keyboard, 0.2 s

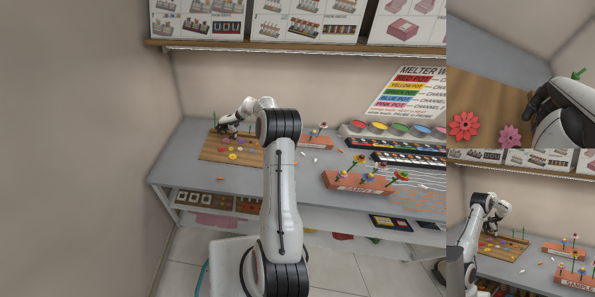R 20 648 755, 0 100 1, -83 0 56, 29, tips 23 31 156, 23 102 158, 9 62 105, -14 57 94, -30 55 84. Base. Camera 689, 0 71 71, 100 0 0

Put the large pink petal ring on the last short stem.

> f14
